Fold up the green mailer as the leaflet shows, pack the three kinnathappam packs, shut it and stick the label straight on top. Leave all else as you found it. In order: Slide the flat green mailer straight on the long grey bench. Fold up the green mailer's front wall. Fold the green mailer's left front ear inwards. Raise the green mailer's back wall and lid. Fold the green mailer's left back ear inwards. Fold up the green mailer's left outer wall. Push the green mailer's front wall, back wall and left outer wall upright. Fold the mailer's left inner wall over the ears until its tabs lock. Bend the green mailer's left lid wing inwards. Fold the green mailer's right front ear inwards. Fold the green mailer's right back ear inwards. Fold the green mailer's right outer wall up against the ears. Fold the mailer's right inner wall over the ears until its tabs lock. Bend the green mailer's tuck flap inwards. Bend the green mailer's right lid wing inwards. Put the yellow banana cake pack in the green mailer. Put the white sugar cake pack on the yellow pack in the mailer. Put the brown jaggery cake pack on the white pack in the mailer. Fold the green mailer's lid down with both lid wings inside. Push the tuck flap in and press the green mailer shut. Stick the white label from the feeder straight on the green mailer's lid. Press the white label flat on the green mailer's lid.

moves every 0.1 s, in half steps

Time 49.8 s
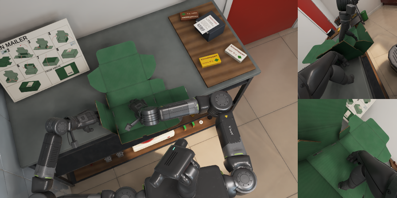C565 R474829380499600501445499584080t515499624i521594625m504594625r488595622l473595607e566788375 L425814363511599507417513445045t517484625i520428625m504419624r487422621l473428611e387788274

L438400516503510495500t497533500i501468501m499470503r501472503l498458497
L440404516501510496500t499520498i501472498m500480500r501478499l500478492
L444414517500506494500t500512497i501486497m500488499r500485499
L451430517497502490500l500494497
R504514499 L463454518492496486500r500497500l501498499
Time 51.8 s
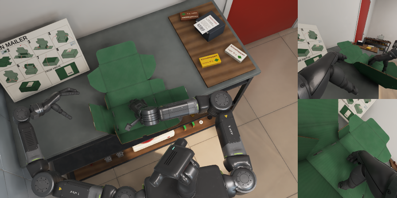C565 R474829380499600501445499584080t515499625i521594625m504595625r488595622l473595607e566788375 L403800383578562498476527407096t515513623i521394624m504394625r488393622l472397603e389791294

R504512499500500500500 L491516521482476472500
Rt499503500m500498501 L491516521482478472500
L491514519482478472500
L492516519483478474500e501526496
L494516518483476474500e500530492
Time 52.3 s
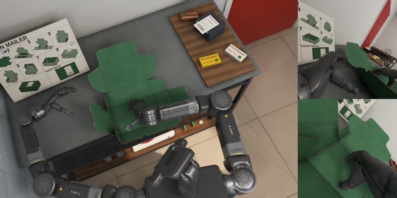C565 R474829380499600501445499584080t515499624i521594625m504595625r488595622l473595607e567788375 L401803389591541506500515401096t515513623i521394624m504394625r488393622l472397603e389795293

L495518520485478473500e502528491
L506524521485480475500e500526494
R506510498500500500500 L517538525489484480500e503534497
L537554530493490487500e509546504
L552568534497496495500e514558515
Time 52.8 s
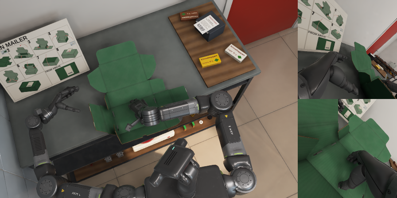C565 R474829380499600501445498583080t515500624i521594625m504595625r488595622l473595607e567788375 L405813396595527515514504401096t515513623i521394624m504394625r488393622l472397603e390803292

L561560534493506498500e521556534
Rt498503500 L558540532489516499500
Rm499497501 L556514531485526500500
L553500529484532500500
L539492521485524500500
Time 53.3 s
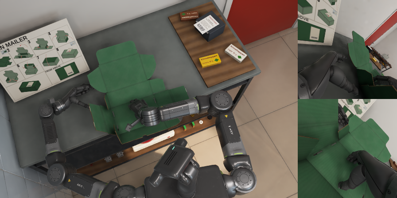C565 R474829380498600501445498583080t515499624i521594625m504595626r488595622l473595607e567788375 L418820403596526495497493400096t515513623i521394624m504394625r488393622l472397603e396811306

L521492509
hold
R504510499
Rm500497500
hold
hold
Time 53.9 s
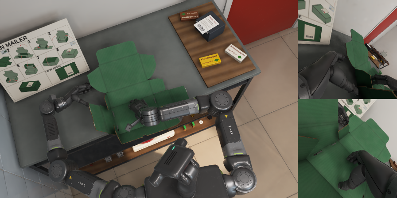C565 R474829380498600501445498583080t515499624i521594625m504595625r488595622l473595607e567788375 L419819403596526492494491401096t515513623i521394624m504394625r488393622l472397603e398810310

Rt498503501
L503496497
Rm500497500
hold
Rt498503500
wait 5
Rm500496501
hold
hold
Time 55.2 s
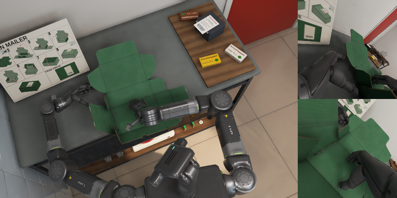C565 R474829380499600501445499584080t515499624i521594625m504594625r488595622l473595607e567788375 L419819403596526492495491401096t515513623i521394624m504394625r488393622l472397603e398810309

hold
R506508498502500499500 L520502507506508500500
R506506498 L539504515512514499500
R504506499502500501500 L549504520514518498500
R504504499 L549504520514518498500
